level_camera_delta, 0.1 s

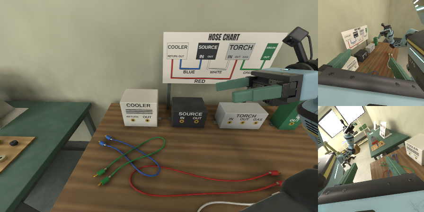R 152 143 245, -98 21 2, 9 30 95, 84. L -295 56 166, 89 16 43, 37 28 -88, 110. Base. Head -19 37. Camera 1396, 0 60 80, 100 0 0

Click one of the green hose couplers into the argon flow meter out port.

R462534508504489495494 L500500500 B500500500
